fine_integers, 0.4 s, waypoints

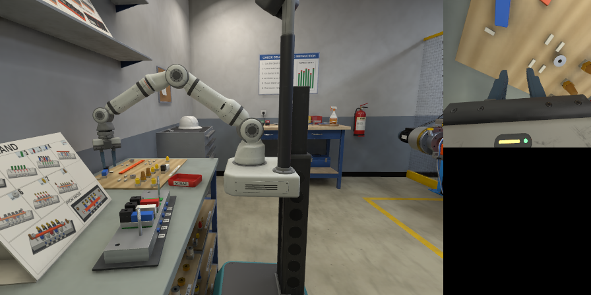R 701 115 91, -3 4 -100, -80 -60 0, 32. Base. Camera 89 1102 347, 9 -98 -18, -100 -9 -2
70122,11459,9113,-27888,14025,678,3168,0,0,0

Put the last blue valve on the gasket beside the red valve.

77634,3143,8371,-26026,17546,-39,3168,-6,0,-1
